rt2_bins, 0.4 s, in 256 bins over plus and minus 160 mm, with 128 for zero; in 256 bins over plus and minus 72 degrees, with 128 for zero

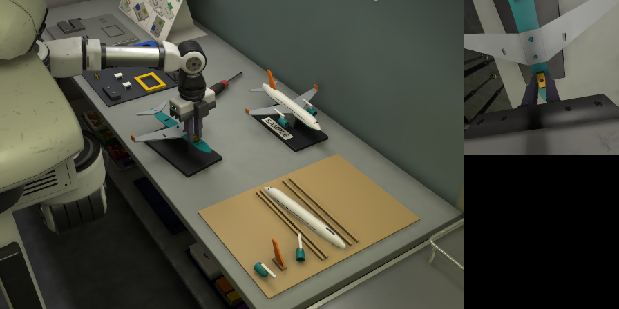R 628 274 86, -1 -1 -100, 99 16 -1, 15. Base. Camera 110 -750 907, 42 67 -61, 85 -52 0

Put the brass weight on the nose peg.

0 128 128 128 128 128 128 171 128 128 128
